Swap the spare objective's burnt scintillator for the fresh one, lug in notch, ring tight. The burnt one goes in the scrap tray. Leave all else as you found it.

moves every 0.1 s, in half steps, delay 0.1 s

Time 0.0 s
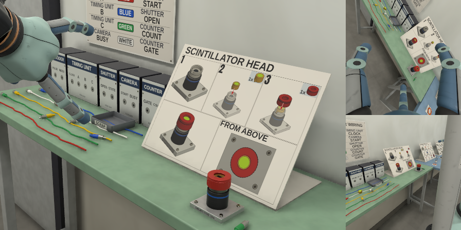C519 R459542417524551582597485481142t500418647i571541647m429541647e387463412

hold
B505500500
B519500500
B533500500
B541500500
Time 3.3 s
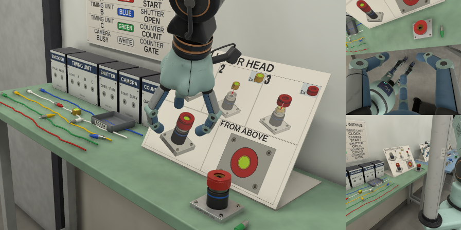C519 R508565434493592539496539408062t500457646i532518646m468518646e430479424

R543532522473560518500t500501500i505503501m495503501
R542530521474562514500
R541530522474564511500
R539532521477564508500
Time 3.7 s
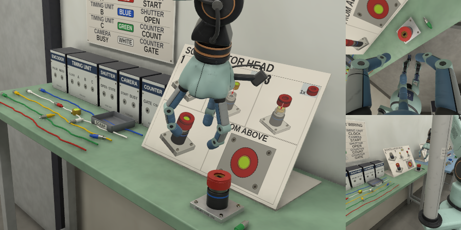C519 R517572438495597523450518415063t500460646i534520646m466520646e436485429

R539534521477564505500
R536538518477566502500
R532540516479564501500
R525536515483556500500
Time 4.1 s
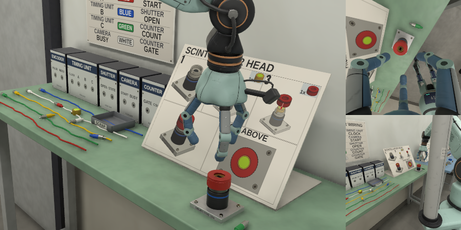C519 R525580442499600508415504447066t500459646i536521646m464521646e442492435

R515532510487546498500
R507526504493528498500
R501520501496512501500
R500514500
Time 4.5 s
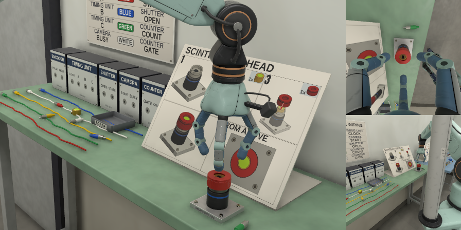C519 R528587444500600500404500472067t500459646i536521646m464521646e445497439

R500506500
hold
hold
R500516503t500504500i496498500m504498500
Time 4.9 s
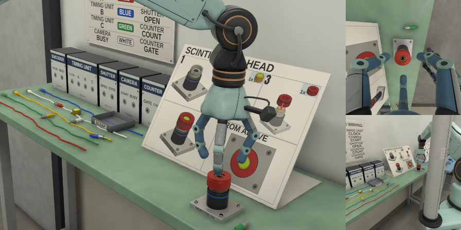C519 R528588444500600500404500473067t500459646i536521646m464521646e446498439

R500534506
R500538506t500504500i496498500m504498500
R499532501t500504500i496498500m504498500
R500524500t500504500i496498500m504498500
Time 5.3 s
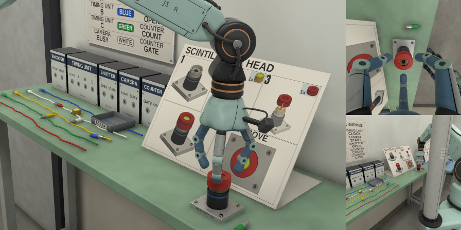C519 R528594444499600500404499473058t500463646i532519647m468519647e447500439

R500520500t500504500i496498500m504497500
R500514500t500504500i496498500m504497500
R500510500t500504500i496497500m504498500
Rt500504500i496497500m504498500
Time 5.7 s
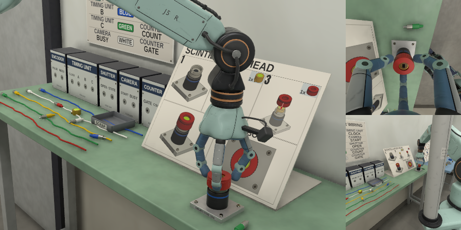C519 R528598444500600500404500473048t500468646i528516646m472516646e448502439

R500502500t500504500i496497500m504498500
Rt500501500i501500500m499500500
Rt500509497i488493495m512493495
Rt500519492i475486487m525486487
Rt500526488i467481480m533481480
hold
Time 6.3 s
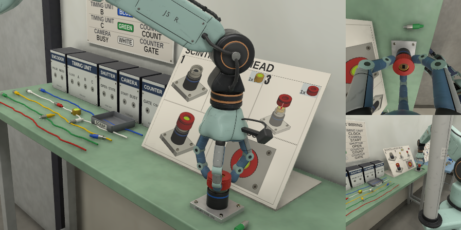C519 R528599444500600500404500473041t500472646i525514646m475514646e448502439

R500498500500490500500i468483481
R500498500500476500500
R500498500500458500500m531482481
R499498501500438500500i470481481m532484481
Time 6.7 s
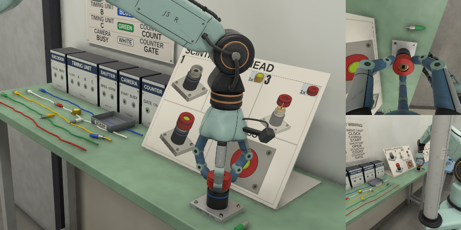C519 R528599444500600500408500461039t500473646i523516646m474512646e448502439

R499498501500416500500i473479482m534487481
R499498501500398500500
R499498501500390500500i474477482m535489481
R499498501501392501500
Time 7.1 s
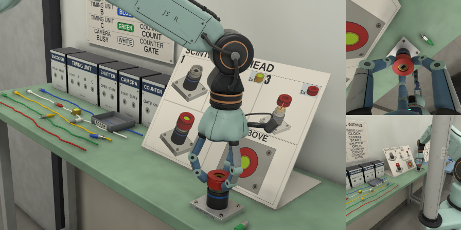C519 R528599444500600500451500413039t500473646i523515646m474512646e448502439

R500498500501392501500
R500498500500390500500
R500498500500390500500
R501498501501392501500
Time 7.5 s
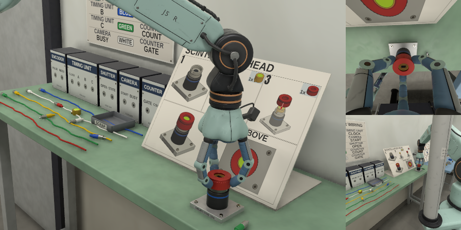C519 R528599444500600500530499405039t500473646i524514646m476513646e448502439

R501498501501392501500
R500498500500392500500
R500498500500392500500
R501498501500390500500
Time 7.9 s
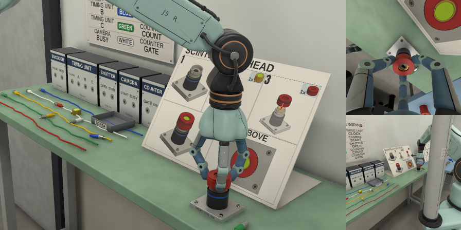C519 R528599444500600500590499456039t500472646i524514646m476513646e448502439

R501498501501392501500
R501498501501394501500
R500498503500394500500
R499498501500392500500
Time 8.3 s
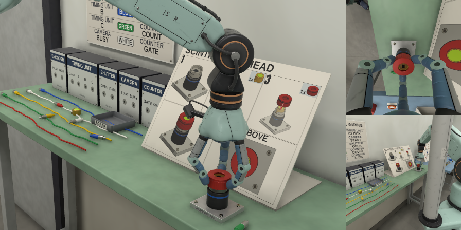C519 R528599444500600501594500535039t500472646i524514646m476513646e448502439

R499498501500388500500
R499498501500388500500i470480481m533487482
R499498501499390501500
R499498501499392501500
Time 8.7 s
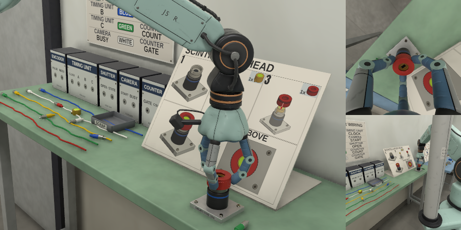C519 R528598444500600500538499592039t500472646i524514646m476513646e448502439

R499498501500390500500
R499498501500390500500
R499498501500390500500
R500498500500392500500
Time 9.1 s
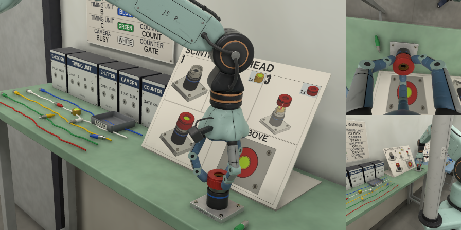C519 R528598444500600500459500591039t500472646i524514646m476513646e448502439

R500498500500392500500
R500498500500394500500
R500498500500414500500
R500498500500440500500
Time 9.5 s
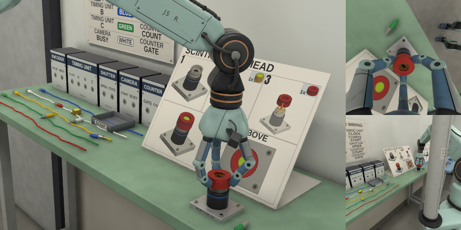C519 R528598445500600500406500535039t500473646i525514646m476513646e448502439

R500498500500468500500
R500500500500490500500
hold
hold
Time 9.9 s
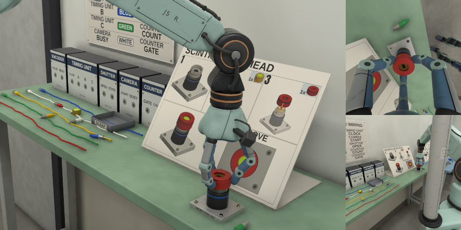C519 R528598445500600500401500515039t500473646i525514646m476514646e448502439

R499498499t500513495i484489493m518493493
R499498499500504500500t500501500i499500500m501500500
R500498500500514500500t500498500i502501500m498501500
R500498500500526500500t500496500i503502500m497502500
R499498499500548500500m497502500
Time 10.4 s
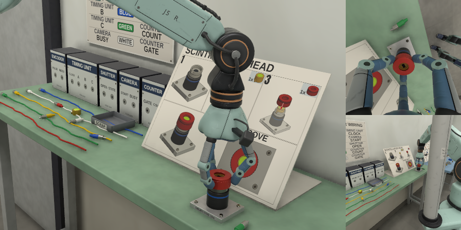C519 R528598445500600500402500522044t500470646i527515647m474515646e448502439

R500500500500570500500t500498500i502501500
R500500500499590499500t500499500i502501500m498501500
R500500500499602499500t500498500m498501500
R500500500500610500500i501501500
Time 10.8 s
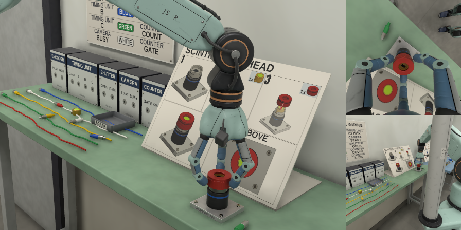C519 R528598444500600500429500571050t500468646i529516647m472516646e448502439

R500500500500612500500
R500500500500612500500
R500500500500610500500t500499500
R500500500500610500500
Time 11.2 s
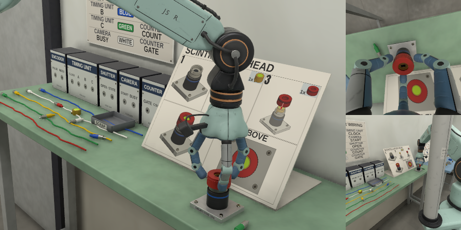C519 R528598444500600500505500600052t500466646i530517647m470517646e448502439

R500500500500610500500
R500500500500612500500
R500500500499612499500
R500500500499612499500
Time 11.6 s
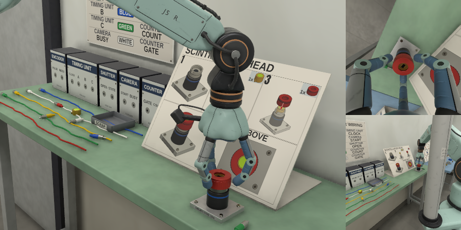C519 R528598444500600500577500564053t500465646i530517647m470517646e448502439

R500500500500612500500
R500500500500612500500
R500500500500610500500
R500500500500610500500
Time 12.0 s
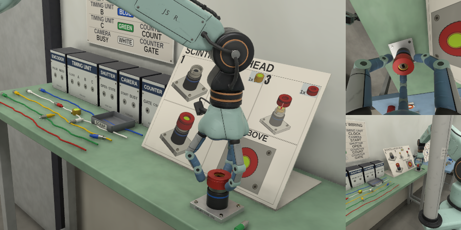C519 R528598444500600500599500486053t500465646i530517647m470517646e448502439

R500500500500610500500
R500500500499612499500
R500500500499608499500
R500500500500608500500
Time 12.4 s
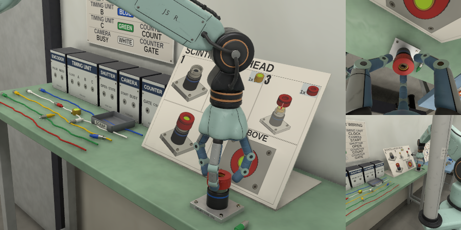C519 R528598444500600500556500417053t500465646i530517647m470517646e448502439

R500500500500608500500
R500500500499594499500
R500500500499574499500
R500500500500540500500
